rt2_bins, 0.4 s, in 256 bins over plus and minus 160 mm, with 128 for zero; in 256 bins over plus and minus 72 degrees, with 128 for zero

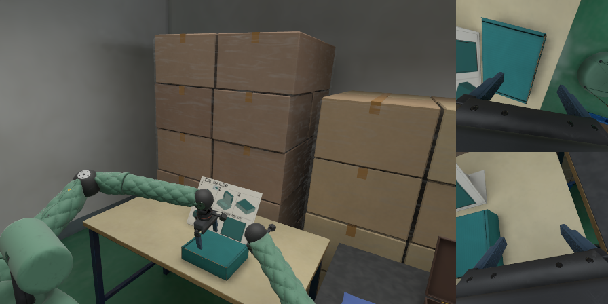R 655 -584 153, 54 -19 -82, -35 -94 -1, 110. L 666 -322 193, 20 -7 -98, -92 32 -21, 110. Base. Camera -418 -616 926, 94 19 -28, 21 -98 5

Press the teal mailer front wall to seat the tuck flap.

1 128 128 128 128 128 128 1 128 128 128 128 128 128 1 128 128 128
